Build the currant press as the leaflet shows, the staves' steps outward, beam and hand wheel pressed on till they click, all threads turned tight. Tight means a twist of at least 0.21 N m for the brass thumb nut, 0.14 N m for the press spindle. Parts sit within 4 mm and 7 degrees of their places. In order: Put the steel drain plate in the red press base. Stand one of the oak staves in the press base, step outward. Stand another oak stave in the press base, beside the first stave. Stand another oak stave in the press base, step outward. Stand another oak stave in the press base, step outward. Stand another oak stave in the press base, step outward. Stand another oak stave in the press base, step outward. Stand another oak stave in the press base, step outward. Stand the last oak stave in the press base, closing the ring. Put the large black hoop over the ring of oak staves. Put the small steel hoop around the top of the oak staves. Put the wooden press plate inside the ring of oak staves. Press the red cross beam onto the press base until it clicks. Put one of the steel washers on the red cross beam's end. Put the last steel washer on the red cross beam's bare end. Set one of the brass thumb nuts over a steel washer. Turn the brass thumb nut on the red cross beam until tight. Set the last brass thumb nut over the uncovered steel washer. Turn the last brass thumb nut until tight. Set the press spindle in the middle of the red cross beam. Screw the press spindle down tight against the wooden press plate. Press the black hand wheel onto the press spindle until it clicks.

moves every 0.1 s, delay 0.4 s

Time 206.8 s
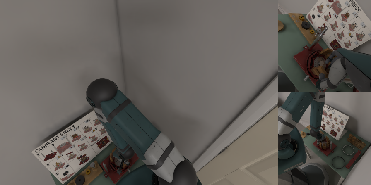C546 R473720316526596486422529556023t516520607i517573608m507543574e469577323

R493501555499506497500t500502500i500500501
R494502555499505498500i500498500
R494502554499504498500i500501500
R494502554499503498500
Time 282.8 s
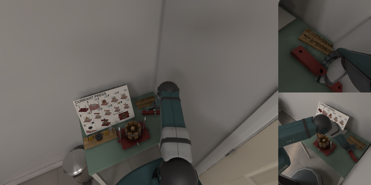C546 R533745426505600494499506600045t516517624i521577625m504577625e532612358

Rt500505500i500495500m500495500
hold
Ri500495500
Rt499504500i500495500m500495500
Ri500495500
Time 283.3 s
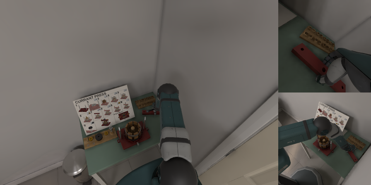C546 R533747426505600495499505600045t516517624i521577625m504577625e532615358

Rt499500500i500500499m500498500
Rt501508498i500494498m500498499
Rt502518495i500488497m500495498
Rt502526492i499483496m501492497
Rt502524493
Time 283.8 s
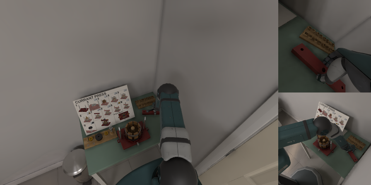C546 R533747426505600495499505600034t515522624i521571625m504571625e532615358

Rt502524493i499483495m500491497
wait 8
R500485500
R499471499
R494459495500499500500
R487455489500497500500
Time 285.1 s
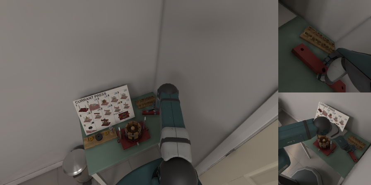C546 R533747426505600495499505600031t515524624i521569625m504570625e532615358

R480456486500496500500
R475461483500496500500
R472466480499495500500
R470468478499494500500
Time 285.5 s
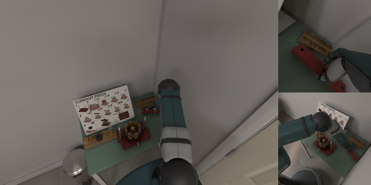C546 R532738425505600495499505600031t515524624i521569625m504570625e531606358

R470469475499494500500
R471470474500494500500
R472471472500494500500
R472471471499494500500
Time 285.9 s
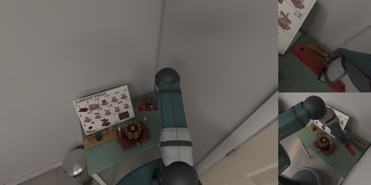C546 R523722418505600496493505600031t515524624i521569625m504570625e526588354

R473472470499494500500
R474473468500494500500
R475474467500494500500
R476474466499494500500
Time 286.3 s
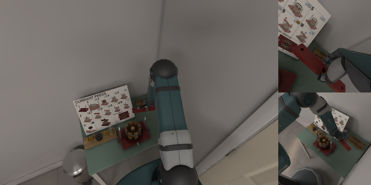C546 R511710407506600496484505599031t515524624i521569625m504570625e520574347

R476475465499493500500
R476475464500493500500
R476477464500492500500
R477482465499492500500
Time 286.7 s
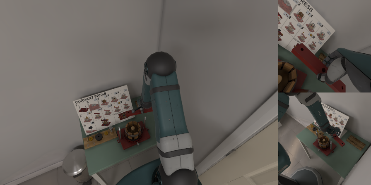C546 R501699394506600497475505597031t515524624i521569625m504570625e514562338

R482497474499494500500
R489511486
R495516495
R498512499500500500500
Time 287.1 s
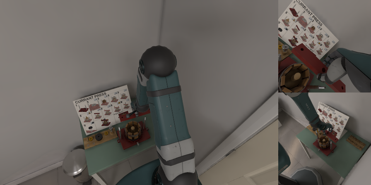C546 R491689380506600497465505593031t515524624i521569625m504570625e511552327

hold
R500500499500500500500
hold
hold
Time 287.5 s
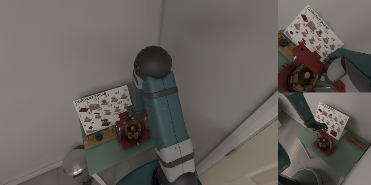C546 R486691372506600497460505591031t515524624i521569625m504570625e507552326

hold
hold
hold
R500502501
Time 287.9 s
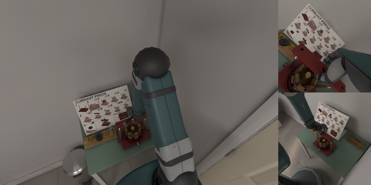C546 R486693372506600497459505591031t515524624i521569625m504570625e506553327

R500505501500499499500
R499506500
R500505500
R500504500
R500504500
R500505499
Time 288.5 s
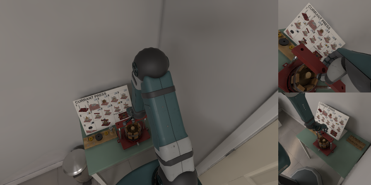C546 R486694373506600497459506591031t515524624i521569625m504570625e506555328

R500505499
R500503500
hold
hold
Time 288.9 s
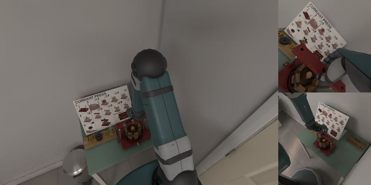C546 R486697373507600497459506591031t515524624i521569625m504570625e505557330

hold
hold
hold
hold
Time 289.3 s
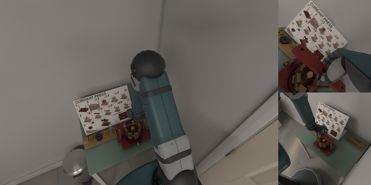C546 R486698372507600497458506591031t515524624i521569625m504570625e505558331

R501504500t504536486i499477492m501488496
R501510500t505540482i499474490m501487495
R500513500t505542482i499472490m501485495
R500513500
R500511500
R501510500t505542481
R501508501
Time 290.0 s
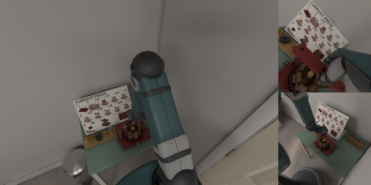C546 R486701373507600497459506591030t515525624i520569625m504570625e504560333

R501509500
R501512500
R501515500
R500514500
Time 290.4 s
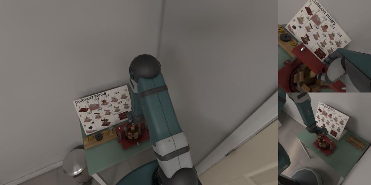C546 R486706372507600497458506591029t515524624i520568625m504569625e503564336

hold
R501506500
R501501500
R501496500
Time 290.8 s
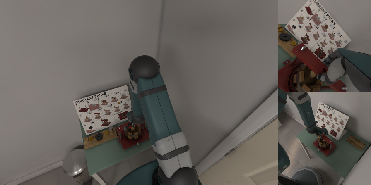C546 R486707373506600498458505591029t515524624i519568625m504568624e502566339

R501493500
R501492500
hold
hold
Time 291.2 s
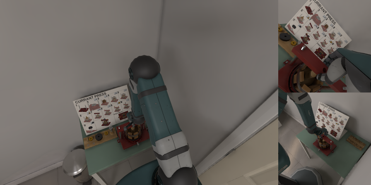C546 R486707373507600497458505591029t515523624i519567625m504568624e502566338

hold
hold
R500495500t502523494i501485496m500493498
R500496500t500501500i500499500m500499500
Rt500498500i500502500m500502500
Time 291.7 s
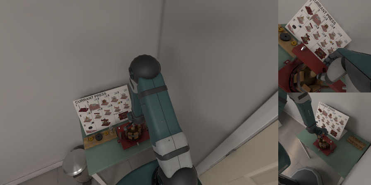C546 R486706372507600497458505591030t515524624i519568625m504569625e503565336

R501497500t500497500i499504500m500504500
R501500499499500499500t500492499i500510500m500510500
Rt500493499i501508500m500507500
Rt500496500i501503500m500503500
Rt500501500i501499500
Rt500503500i501499500
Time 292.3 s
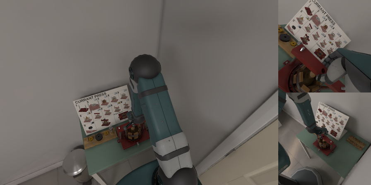C546 R486705373507600497458505591035t515520625i519570625m504570625e503564337

hold
R498496499500500500500
R495487498500499501500
R487484494501498502500
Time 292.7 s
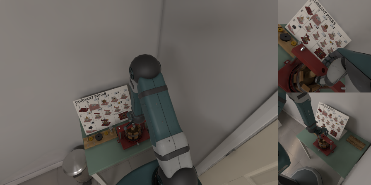C546 R486706373507600497458506591047t515515624i520577625m504577625e503564336

R475488489502497504500
R470494487502496505500
R473498489502497504500
R481500492501498503500
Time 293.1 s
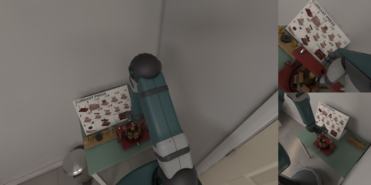C546 R484702372506600497458505590045t515517624i521576625m504576625e503562335

R491500495
R497500498
hold
hold
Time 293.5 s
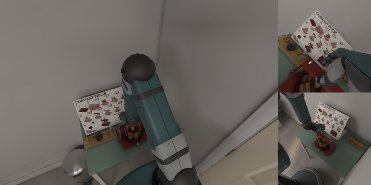C546 R474700368501600500453500588045t515517624i521576625m504576625e498560331

Ri500501500m500499500
Rt500494501i499509501m500489495
Rt500483501i497519501m501475479
Rt500475500i495525499m502469460
Rt500477498i495520497m501481461
Rm501492474
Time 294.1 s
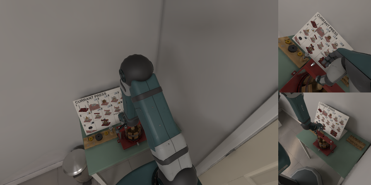C546 R472700367500600500453500588045t515517624i521577625m504576625e496561330

Rm501500487
Rm500499494
Rm500500496
R495499498500498500500m500499498
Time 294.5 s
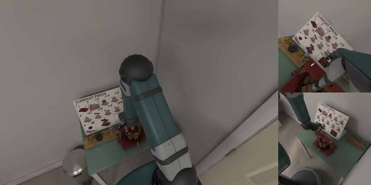C546 R472700367500600500453500588065t515494625i516602625m505545589e496561330

R486499493500496500500
R475503488500493500500t500511501i500489501
R464512483500490500500
R458520481500488500500t500513500i500487500
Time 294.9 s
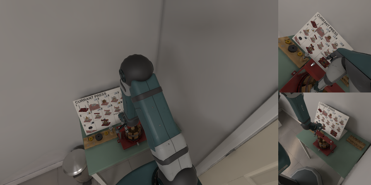C546 R472700367500600500453500588071t515488623i515605624m506544575e496561330

R455523480500488500500t500510497i500487490
R454523482500489500500t500511490i500486484
R453522485500489501500t501513483i501489484
R452521488500490501500i502491491
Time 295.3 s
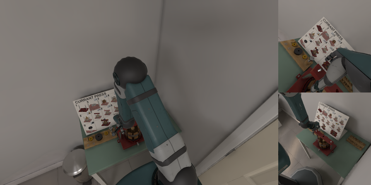C546 R463702363500600500445500583058t515496624i515596625m506543574e490562328

R451521490500491500500t501511491i502490497
R450520492500491500500t501510497i501494500
R450519494500492501500t501510499i500495500
R450520496500493501500t500502499i500496500
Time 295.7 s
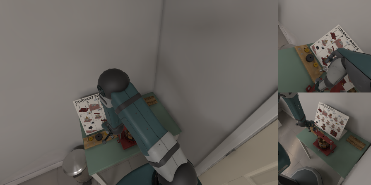C546 R444712356500600500431500573035t516511616i515579611m506543574e477572327

R451521497500494501500
R456526497500494500500t500499500
R464532498500495500500t500503500
R476534498
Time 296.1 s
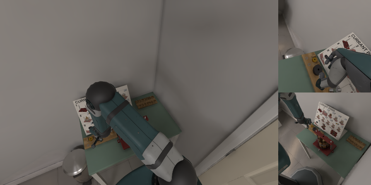C546 R424720353501600500423500563019t517523607i517570608m506543574e466582323

R489531499t500502499i501497499
R498524499t501508497i502490496m500500497
R501515500501500501500t500502499i500497499m500500499
R501508500t500500501i499503501m500500501
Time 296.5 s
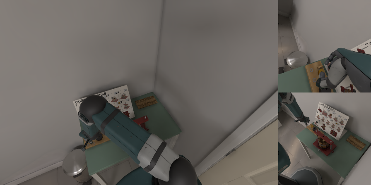C546 R406732352501600500417501556016t517524606i517567608m506543574e458597321

hold
hold
hold
hold
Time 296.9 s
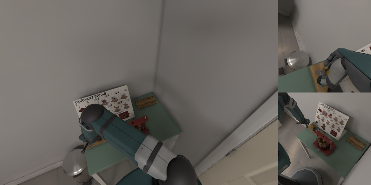C546 R403742352500600500417500556007t517530605i519561605m506543572e456607321

hold
hold
R500500500
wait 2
R501510499
R502519499
R501520499
R500515500
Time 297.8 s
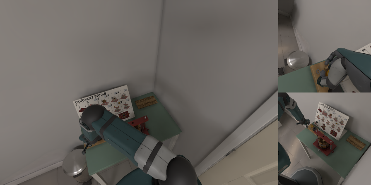C546 R403743352500600500417500556012t517528606i517567608m506543575e456608321

R500508500
hold
R501500500
Rt501505500i501495500
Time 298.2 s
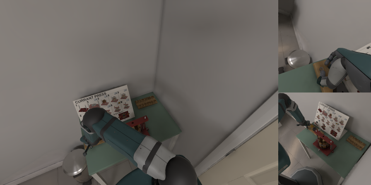C546 R403749352500600500417500556012t517528606i517567608m506543575e456614321

hold
hold
Rt500502500i500495500
Ri500495500
Rt500501500
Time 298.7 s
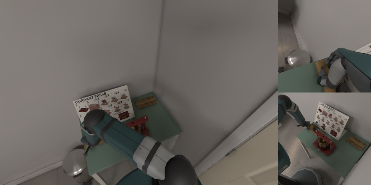C546 R403751352500600500417500556011t517528606i517566607m506543575e456616321

Rt500503500i501495500
Rt500500499i500499499m500500499
Rt500503498i500497498m500500497
hold
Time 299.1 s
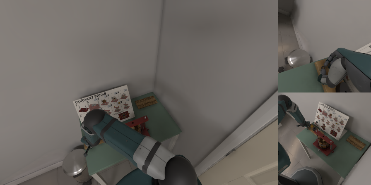C546 R403751352500600500417500556004t518533606i518559608m506543575e456616321

Ri500496499m500500497
Rm500500497
Rm500500497
Ri501496498m500500497
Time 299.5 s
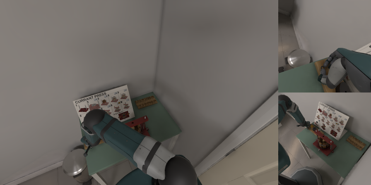C546 R403751352500600500417500556003t518533606i518558608m506543573e456616321

hold
R500500500m500500497
R501495500
R504489500
